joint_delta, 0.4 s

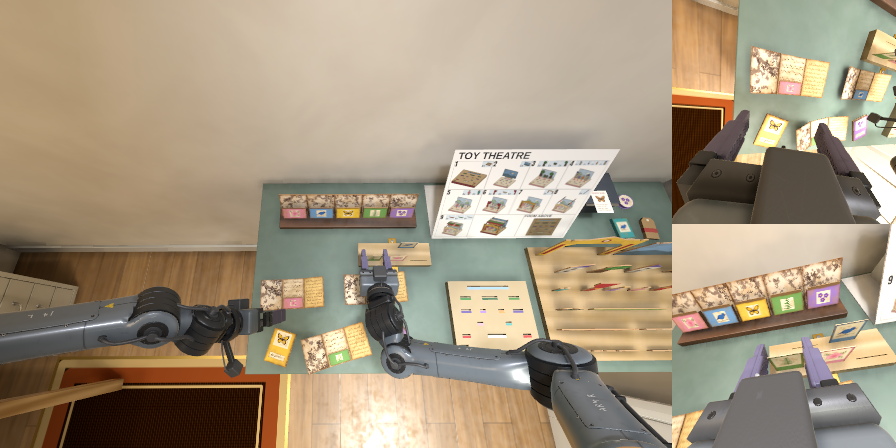R joints 22 29 -97 93 68 -44 38, 431 -108 91, 87 1 -48, 0 -100 0, 49. L joints 63 63 -116 130 -29 -36 132, 267 181 137, 18 -30 -94, 0 -95 31, 94. Torso joints 743. Base. Head 0 69. Camera 216 0 890, 36 0 -93, 0 -100 0

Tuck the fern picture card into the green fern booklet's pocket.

R525580515633351443578497 L499500500500501500499500 B500500500
